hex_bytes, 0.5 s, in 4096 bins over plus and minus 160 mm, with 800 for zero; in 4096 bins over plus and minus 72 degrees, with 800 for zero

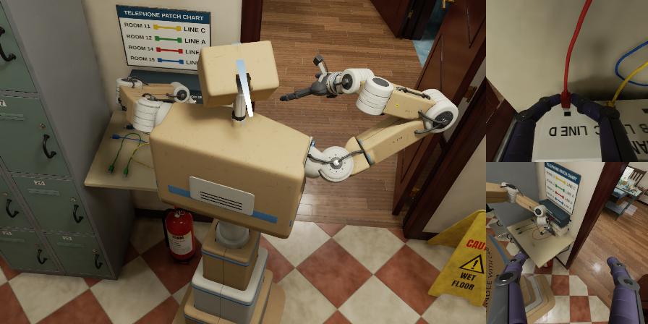R 214 796 1031, -45 60 66, 77 -12 63, 126, tips 0 -74 146, 0 74 147. L -169 1317 1367, 3 91 40, -100 0 8, 8, tips 0 11 145, 0 -14 145. Base. Camera 1383, 3 74 67, 100 -4 0

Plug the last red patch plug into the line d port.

7FD8037FE80080080000080080080080080080077480985286B7F67A1FFF800800800800800800800800800
